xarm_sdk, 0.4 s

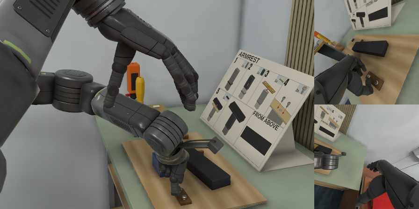R 556 -64 1060, 0 0 -100, 100 0 0, 96, tips 15 -12 123, 21 106 124, 4 106 125, -13 107 122, -28 104 102. L 643 183 740, 0 0 -100, -29 -96 0, 15, tips 17 -25 107, 17 -67 108, 6 -44 74, -10 -40 67, -21 -39 60. Camera 527 -570 1236, 8 94 -34, 100 -8 0
right.set_servo_cartesian([555.7, -64.1, 1060.0, -179.9, 0.1, 90.0])
right.set_gripper_position(850)
right.move_thumb(14.9, -11.9, 123.1)
right.move_index(21.1, 105.6, 124.2)
right.move_middle(3.9, 106.2, 125.3)
right.move_ring(-12.6, 106.7, 121.6)
right.move_little(-28.2, 104.3, 102.2)
left.set_servo_cartesian([642.7, 183.3, 739.8, 179.8, 0.2, -16.7])
left.set_gripper_position(130)
left.move_thumb(16.9, -25.4, 106.8)
left.move_index(17.2, -66.7, 108.1)
left.move_middle(6.2, -43.6, 74.3)
left.move_ring(-9.7, -40.5, 66.5)
left.move_little(-21.4, -39.4, 59.8)

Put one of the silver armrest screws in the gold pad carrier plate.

right.set_servo_cartesian([555.7, -64.0, 1060.1, -179.9, 0.1, 90.0])
left.set_servo_cartesian([643.1, 183.4, 731.4, 179.8, 0.2, -16.7])
left.set_gripper_position(92)
left.move_thumb(17.0, -28.7, 105.0)
left.move_index(18.2, -59.0, 105.6)
left.move_middle(6.2, -43.6, 72.8)
left.move_ring(-9.7, -40.5, 64.5)
left.move_little(-21.3, -39.4, 58.8)
